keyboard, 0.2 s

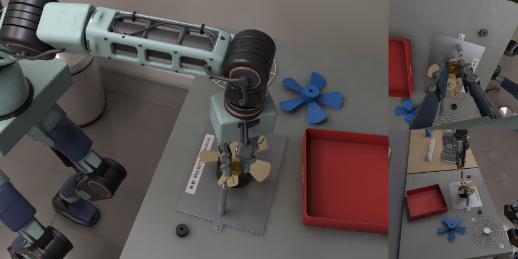R 82 837 515, 0 100 0, -97 0 -24, 24. Base. Camera 1018, 0 82 58, 100 0 0

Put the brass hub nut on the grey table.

> a6 f6 s46 e23 x9
